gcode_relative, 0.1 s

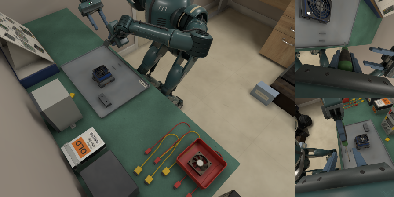R 415 -80 231, 0 71 -71, 100 0 1, 48. L 415 10 190, 1 -67 -74, 0 -74 67, 29. Base. Camera 774 722 778, -37 -44 -82, -76 65 -1

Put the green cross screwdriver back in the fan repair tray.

T2 G91 G1 X-0.5 Y-0.6 Z0.2 A0.0 B0.0 C0.0 S0.3
